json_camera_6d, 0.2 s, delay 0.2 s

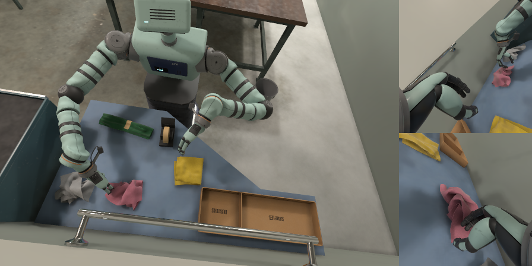R -399 225 787, -12 43 89, 64 72 -26, 27, tips 12 19 104, 18 59 105, 3 59 105. L -61 60 716, -33 71 63, 42 -48 77, 29, tips 12 -18 104, 18 -60 105, 3 -60 105. Base. Camera 875, 11 -43 -90
{"right": {"position": [-0.399, 0.225, 0.787], "rotation": [0.759, -0.543, 0.359, 0.641, 0.720, -0.264], "gripper": 0.027, "thumb": [0.012, 0.019, 0.104], "index": [0.018, 0.059, 0.105], "middle": [0.003, 0.059, 0.105]}, "left": {"position": [-0.061, 0.060, 0.716], "rotation": [-0.844, -0.518, 0.140, 0.424, -0.485, 0.765], "gripper": 0.029, "thumb": [0.012, -0.018, 0.104], "index": [0.018, -0.060, 0.105], "middle": [0.003, -0.060, 0.105]}, "base": [0.000, 0.000, 0.000]}

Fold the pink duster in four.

{"right": {"position": [-0.400, 0.230, 0.796], "rotation": [0.759, -0.544, 0.358, 0.641, 0.721, -0.264], "gripper": 0.028, "thumb": [0.013, 0.019, 0.104], "index": [0.018, 0.059, 0.105], "middle": [0.004, 0.059, 0.105]}, "left": {"position": [-0.061, 0.060, 0.716], "rotation": [-0.844, -0.518, 0.140, 0.424, -0.485, 0.765], "gripper": 0.029, "thumb": [0.012, -0.018, 0.104], "index": [0.018, -0.061, 0.105], "middle": [0.003, -0.060, 0.105]}, "base": [0.000, 0.000, 0.000]}
